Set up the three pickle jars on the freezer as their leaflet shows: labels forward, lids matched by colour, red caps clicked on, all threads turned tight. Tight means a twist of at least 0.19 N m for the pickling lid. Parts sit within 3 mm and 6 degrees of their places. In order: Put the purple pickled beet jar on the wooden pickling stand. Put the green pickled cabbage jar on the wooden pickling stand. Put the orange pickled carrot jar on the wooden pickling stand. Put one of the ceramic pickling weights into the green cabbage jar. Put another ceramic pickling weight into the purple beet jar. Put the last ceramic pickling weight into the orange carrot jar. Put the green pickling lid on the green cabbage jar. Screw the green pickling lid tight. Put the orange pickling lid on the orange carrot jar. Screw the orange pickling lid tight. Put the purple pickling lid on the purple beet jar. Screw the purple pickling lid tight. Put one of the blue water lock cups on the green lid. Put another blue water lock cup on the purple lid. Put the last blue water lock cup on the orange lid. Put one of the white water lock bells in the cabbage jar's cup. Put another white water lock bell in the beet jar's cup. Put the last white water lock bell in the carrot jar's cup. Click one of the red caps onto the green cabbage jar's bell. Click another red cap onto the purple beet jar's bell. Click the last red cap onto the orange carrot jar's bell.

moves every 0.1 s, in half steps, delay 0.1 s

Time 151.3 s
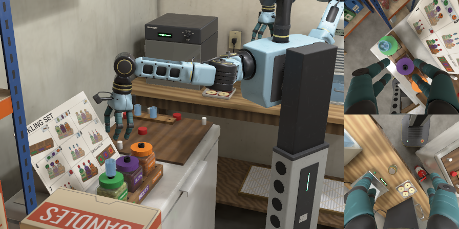C523 R609636789500600500417500444112t519434631i519566631m481566631r481434631e683584771 L457659592487599491450501587046t519531631i519469631m481469631r481531631e539618603

L512506669504500495500
L512516669506502496500
L515522668504502495500e470500508
L517526669505500494500e457504511
L519530669e447506515
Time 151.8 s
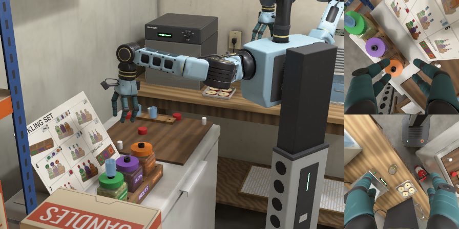C523 R609636789500600500417500444112t519434631i519566631m481566631r481434631e683584771 L459662628490599493451501587046t519531631i519469631m481469631r481531631e535617604

L520534668506500496500e437508522
L522536667506500496500e428510528
L523536665506500496500
L526538664504500495500
L527540662504500495500
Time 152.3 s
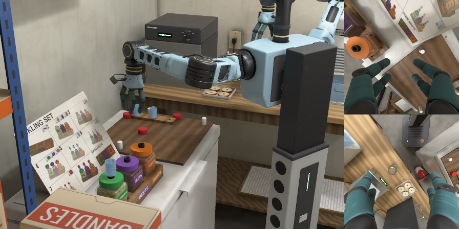C523 R609636789500600500417500444112t519434631i519566631m481566631r481434631e683584771 L463670667493600495450501587046t519531631i519469631m481469631r481531631e519618611

L528542663504500495500
L530544664506500496500
L531546662506502496500
L534548661506500496500
L534548661504500495500
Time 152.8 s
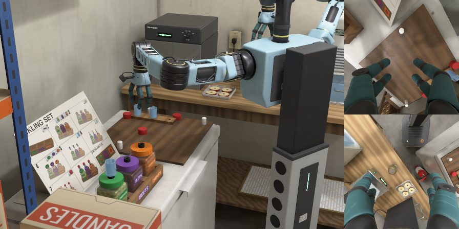C523 R609636790500600500417500444112t519434631i519566631m481566631r481434631e683584771 L468679698496600497450501587046t519531631i519469631m481469631r481531631e498627628

L536548660504500495500
L538550661
L542552658505500498500e461562636
L542554656505500498500
L543554650
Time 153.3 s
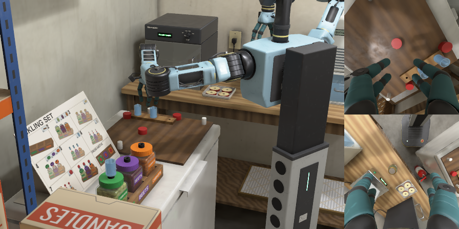C523 R609636790500600500417500444112t519434631i519566631m481566631r481434631e683584771 L476691735500600498450501587046t519531631i519469631m481469631r481531631e487642657

L542556638504500500500
L535552611
L526544578
L516528542
hold
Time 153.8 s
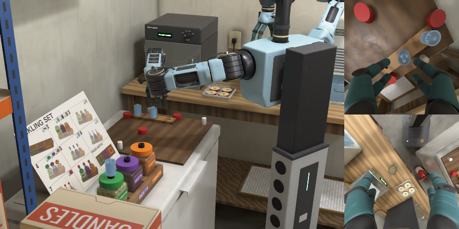C523 R609636790500600500417500444112t519434631i519566631m481566631r481434631e683584771 L482701754501600499450501587046t519531631i519469631m481469631r481531631e488649677

L505504504
hold
hold
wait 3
L499498497
hold
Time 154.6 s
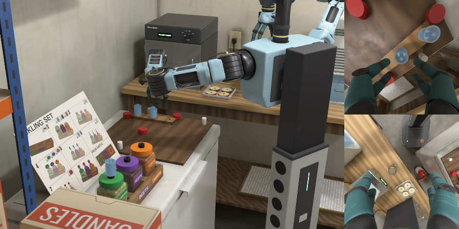C523 R609636790500600500417500444112t519434631i519566631m481566631r481434631e683584771 L482701754500600500450500587046t519531631i519469631m481469631r481531631e488649677

hold
hold
L502512496
L502526496
L502536496
L501536498
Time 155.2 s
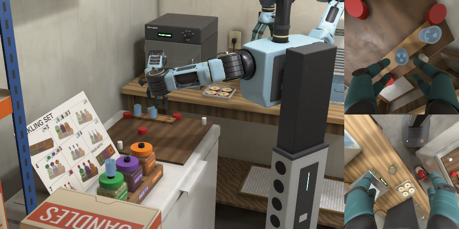C523 R609636790500600500417500444112t519434631i519566631m481566631r481434631e683584771 L482704754500600500450500587046t519531631i519469631m481469631r481531631e488650677

L501526498500500500500
hold
hold
Lt500494500i500506500m500506500r500495500
Lt500498500i500502500m500502500r500498500
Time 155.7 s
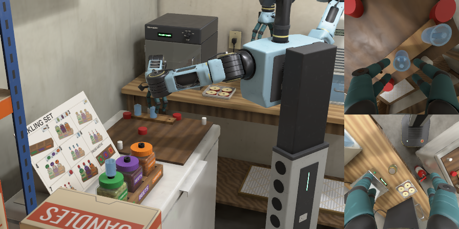C523 R609636790500600500417500444112t519434631i519566631m481566631r481434631e683584771 L482708754500600500450500587045t519531631i519469631m481469631r481531631e488652677

Lt500495499i500508498m500508498r500493499
Lt500495500i500505500m500505500r500496500
Lm500505500r500496500
Lt500496501i500503501m500503501r500497501
Lt500496500i500504500m500504500r500496500
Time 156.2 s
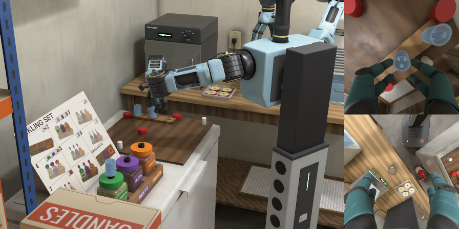C523 R609636790500600500417500444112t519434631i519566631m481566631r481434631e683584771 L482708754500600500450500587031t519524631i519476631m481477631r481524631e488652677

Lt500501500i500499500r500496500
Lt500497499i500504499m500503499
Lt500494498i500509497m500507497r500494498
Lt500490497i500514495m500511496r500490496
Li500514496m500510497r500490497
Li500514496m500507498
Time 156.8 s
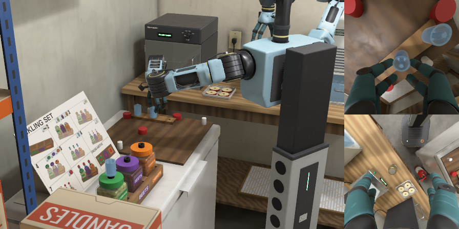C523 R609636790500600500417500444112t519434631i519566631m481566631r481434631e683584771 L482708754500600500450500587028t519522631i519478631m481487628r481515628e488652677

Lt500491498
hold
hold
L503480499
L503460495
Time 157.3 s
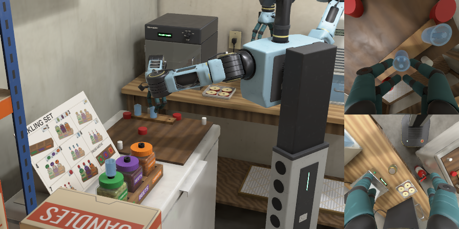C523 R609636790500600500417500444112t519434631i519566631m481566631r481434631e683584771 L482708754500600500450500587027t519521631i519478631m481492627r481510627e488651677

L498442475500494500500t500492498i500513497m500499501r500501501
L494434446500486500500r500502501
L489434409500478500500t500493498i500512497m500498501
L485436379498474499500r500502500
L484442358498470499500t500494499i500511497m500498501
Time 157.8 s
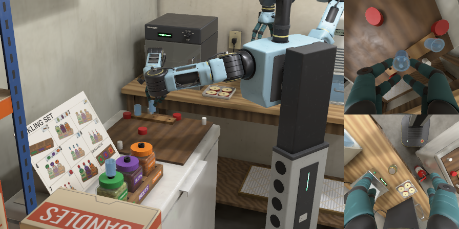C523 R609636790500600500417500444112t519434631i519566631m481566631r481434631e683584771 L480693738500600501440499580028t519521631i519477631m481490628r481512628e486645664

L482446348498468499500m500498501r500502501
L484452345498468499500t500494498
L484454343497468497500i500510497
L484456343497468497500t500494498i500509497m500498500r500502500
L483458342497468497500i500510497m500499500r500501500
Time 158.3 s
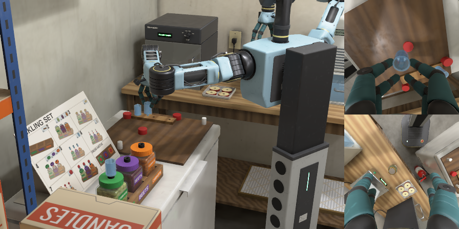C523 R609636790500600500417500444112t519434631i519566631m481566631r481434631e683584771 L476683705500600501423499563028t519522631i519477631m481488629r481514629e494631634

L483460342498468499500t500493498i500512496m500501499r500499499
L483460342498468499500t500492498i500514496m500503499r500496499e603436400
L483462340498468499500m500504499e607450415
L483462340498468499500t500491498i500514496m500503499r500497499e608460429
L483464340498468499500e604470442
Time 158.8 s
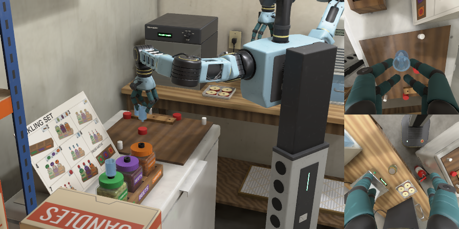C523 R609636789500600500417500444112t519434631i519566631m481566631r481434631e683584771 L472676675500600501411500546027t519522631i519478631m481491628r481511628e516617613

L483466340498468499500e596478454
L483468340498468499500t500493498i500512497m500498501r500502501e587484465
L483468340498468499500t500494498i500511497m500497501r500503501e576488473
L484470339498468499500i500510497m500496501r500504501e564492481
L482470338498468499500t500495499i500509498
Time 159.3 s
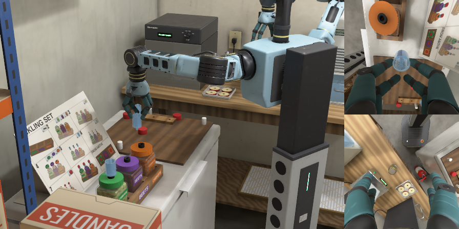C523 R609636789500600500417500444112t519434631i519566631m481566631r481434631e683584771 L467669638501600501402500521028t519522631i519477631m481489628r481513628e535614605

L482474338497468501500t500494498i500511497r500501500
L482476339497468501500t500492498i500513496m500502499r500498499
L484484345497474501500i500514496m500504499r500496499
L486490355497480501500i500515495
L490502383497488501500e496510498
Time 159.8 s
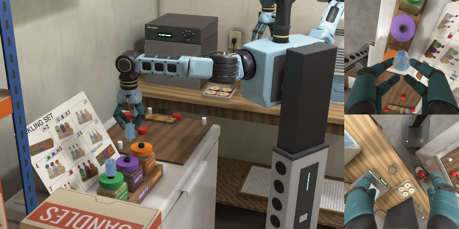C523 R609636789500600500417500444112t519434631i519566631m481566631r481434631e683584771 L464665608501600501400501503028t519521631i519478631m481491628r481511628e540613604

L493510415i500514496e492512498
L498512453i500512496m500499500r500501500e496510498
L499506478t500493498i500511497m500497501r500503501
Lt500494498i500510497
Lm500497501r500503501
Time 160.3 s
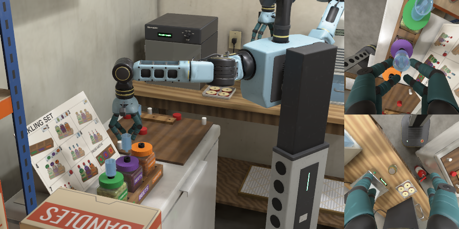C523 R609636789500600500417500444112t519434631i519566631m481566631r481434631e683584771 L463667597500600501400500501028t519522631i519478631m481489628r481513628e539615604

Li500511497m500499500r500501500
Lt500492498i500513496m500502499r500499499
Lt500491498i500514496m500503499r500497499
hold
L504498502
L503498503
Lt500493498i500513496m500499500r500501500
Li500512497m500498501r500502501
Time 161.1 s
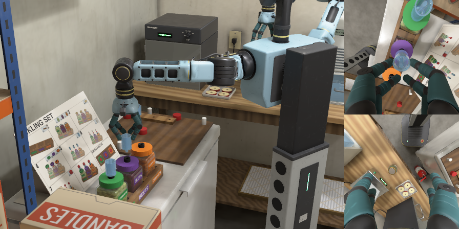C523 R609636789500600500417500444112t519434631i519566631m481566631r481434631e683584771 L463667597500600500400500501027t519522631i519478631m481491627r481511628e539615604

Lt500494498i500511497m500497501r500503501
hold
Li500511497
L503506499t500493498i500513496m500501500r500499500
L504520502t500492498i500514495m500503499r500497499
L504532502t500491498
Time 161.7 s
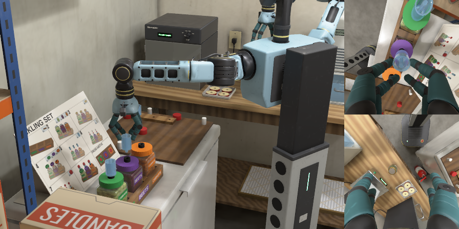C523 R609636789500600500417500444112t519434631i519566631m481566631r481434631e683584771 L463669598500600500400500501027t519522631i519478631m481490628r481512628e539615603

L504536502
L503536499i500513496
L502532501t500492498m500499500r500501500
L502524501t500493498i500512497r500502501
Li500511497m500498501
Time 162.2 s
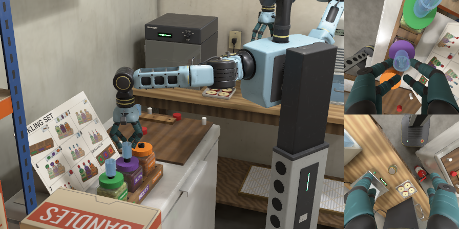C523 R609636789500600500417500444112t519434631i519566631m481566631r481434631e683584771 L463676598500600500400500501028t519522631i519478631m481491627r481511628e539617603

Lt500497499i500506498m500499500r500501500
Lt500500501i500501500m500501500r500499499
Lt500502500i500498500m500499500r500501500
L502500501t500504500i500496500m500497500r500503500
Lt500509500i500491500m500486502r500513502
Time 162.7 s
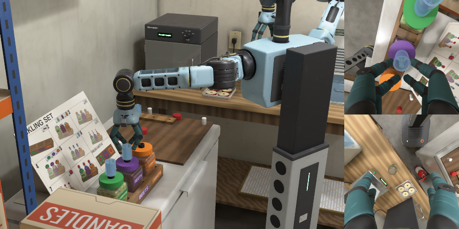C523 R609636789500600500417500444112t519434631i519566631m481566631r481434631e683584771 L463677598500600500400500501034t519525631i519475631m481488628r481514628e539617603

Lt500508500m500484503r500514503
Lt500503500i500496500m500486503r500513503
Lm500491502
Lm500495501r500505501
Lm500497500r500503500
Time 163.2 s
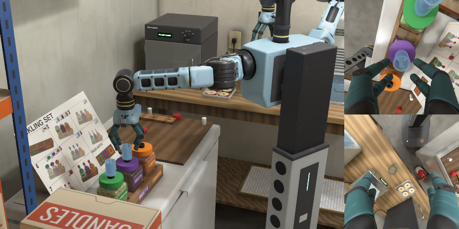C523 R609636789500600500417500444112t519434631i519566631m481566631r481434631e683584771 L463677598500600500400500501045t519530631i519469631m481472631r481528631e539617603

Lm500498500
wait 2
L503478499
L503460503
L503448523502502501500
L502452554504506500500t500501500m500498500r500501500e501490503
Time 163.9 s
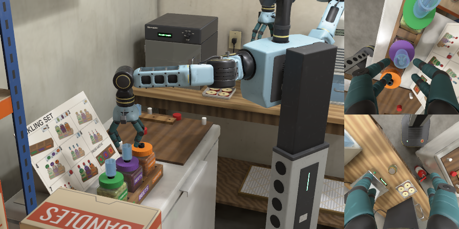C523 R609636789500600500417500444112t519434631i519566631m481566631r481434631e683584771 L463671600500600501400500501045t519530631i519469631m481470631r481530631e539616603

L502468596507510499500e497498501
L501484631509512500500e490502502
L499500654512514499500r500501500e479508503
L500510663514516498500
L501516666514516498500
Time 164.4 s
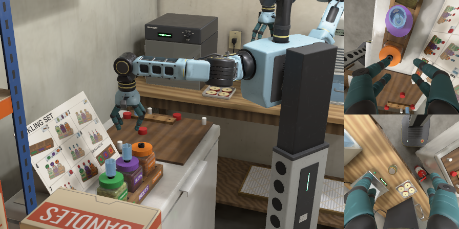C523 R609636789500600500417500444112t519434631i519566631m481566631r481434631e683584771 L462668625501600506400500510045t519531631i519469631m481469631r481531631e536616604

L503520666516516499500
L502524668516516499500
L503524666514516498500e428520526
L501526666515516496500e421526532
L501528666515516496500e415528542
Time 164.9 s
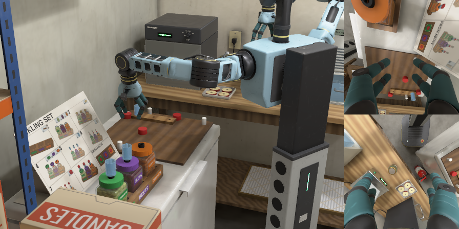C523 R609636789500600500417500444112t519434631i519566631m481566631r481434631e683584771 L462673660504599515402500522046t519531631i519469631m481469631r481531631e523619609

L500530667515516496500e409530553
L501532666514516498500e410532562
L503532666514516498500e413536570
L503532666514514498500e414542581
L501532666515514496500
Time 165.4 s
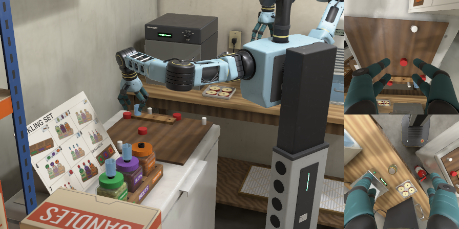C523 R609636790500600500417500444112t519434631i519566631m481566631r481434631e683584771 L461681699510597524406501534046t519531631i519469631m481469631r481531631e503626622

L501534666515514496500
L502536664515516496500
L502538664514516498500
L502540664514516498500
L502542662514514498500e466548636
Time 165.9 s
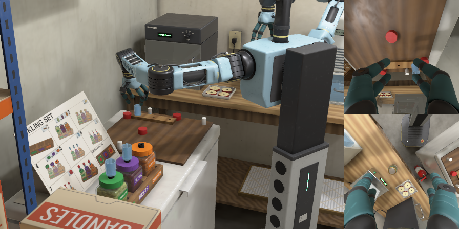C523 R609636790500600500417500444112t519434631i519566631m481566631r481434631e683584771 L461689734517593531411501545046t519531631i519469631m481469631r481531631e489638647

L502544657512512497500e478538638
L502546644510510498500e491532635
L502544615
L503540580
L503526546
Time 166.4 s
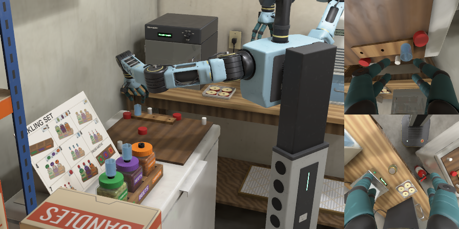C523 R609636790500600500417500444112t519434631i519566631m481566631r481434631e683584771 L461698759522591534414501551046t519531631i519469631m481469631r481531631e486645673

L502514519
hold
hold
hold
hold
L500510500
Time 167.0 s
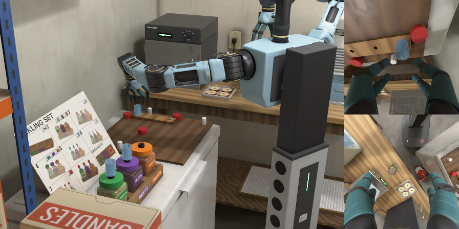C523 R609636790500600500417500444112t519434631i519566631m481566631r481434631e683584771 L461700762520591535413500550046t519531631i519469631m481469631r481531631e487645675

L498522499
L501534498502500501500
L501536498
L501526498
hold
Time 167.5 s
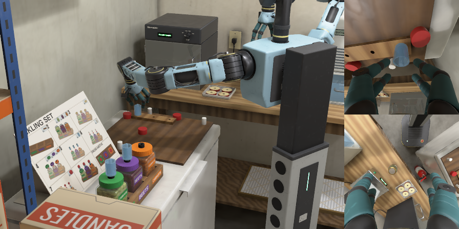C523 R609636790500600500417500444112t519434631i519566631m481566631r481434631e683584771 L460706762520591535413500550046t519531631i519469631m481469631r481531631e487648676

hold
Lt500494500i500506500m500506500r500494500
Lt500498500i500502500m500502500r500498500
Lt500495499i500508499m500508499r500492499
Lt500494500i500505500m500505500r500495500
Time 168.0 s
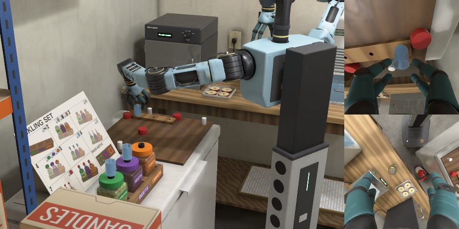C523 R609636790500600500417500444112t519434631i519566631m481566631r481434631e683584771 L460706762520591536413500550038t519528631i519473631m481472631r481527631e487648676

Li500505500m500505500
Lt500495500i500504500m500504500r500496500
Lt500499500i500501500m500501500r500499500
Lt500496498i500507498m500505498r500495498
Lt500493497i500512496m500510497r500490497
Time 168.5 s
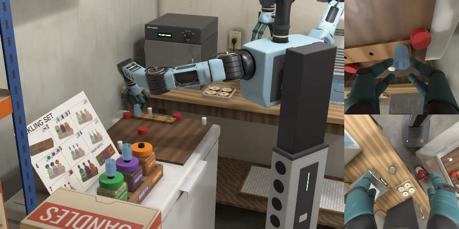C523 R609636790500600500417500444112t519434631i519566631m481566631r481434631e683584771 L460706762520591536413500550029t519522631i519477631m481480630r481520630e487648676

Lt500491497i500514495m500511496r500489496
Lt500492498m500508498r500492498
Lt500492498i500514496m500505499r500495499
hold
hold
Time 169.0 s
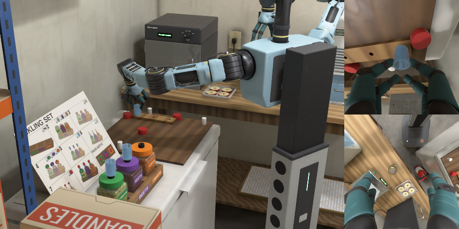C523 R609636790500600500417500444112t519434631i519566631m481566631r481434631e683584771 L460706762520591536413500550028t519522630i519478631m481490627r481510627e487648676

hold
hold
hold
L503498497
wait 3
L501480498
L503460495
L504442478500502500500
